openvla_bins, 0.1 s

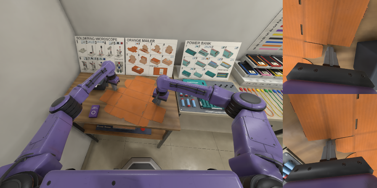R 125 64 719, 1 62 79, -92 -30 24, 0. L -214 -45 805, 0 62 79, -93 -29 23, 0. Base. Head 0 52. Camera 1435, 0 -62 -78

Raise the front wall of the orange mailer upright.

128 128 128 128 128 128 1 128 128 128 128 128 128 0 128 128 128 128 128
